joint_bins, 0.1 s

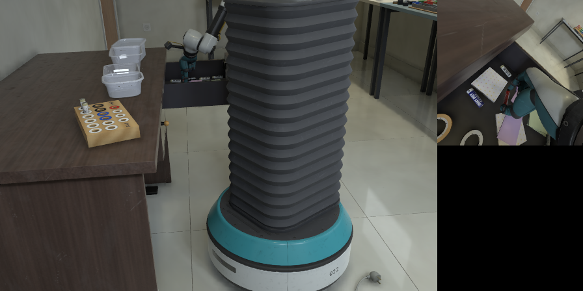R joints -49 42 82 -1 -52 142, 11 -610 623, 6 -4 -100, -37 -93 1, 26, tips 15 16 124, 15 70 125, 6 44 64, -10 42 56, -22 41 52. Torso joints 343. Base. Camera 977 961 1141, -53 -73 -42, -80 60 -3

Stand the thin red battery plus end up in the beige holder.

127 131 134 135 120 94 30 128 128 128 128 128 128 128 128 129 128 128 129 128 128 129 128 128 128 128
